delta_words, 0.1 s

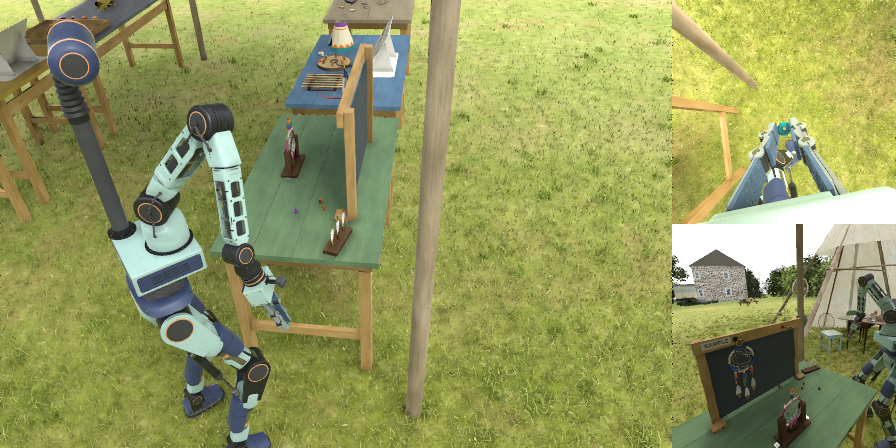R -212 1185 1047, 33 94 -2, -6 0 -100, 21. Base. Camera 1360, -3 62 78, 100 5 0

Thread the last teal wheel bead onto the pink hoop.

R right 0 close 6 B481534499
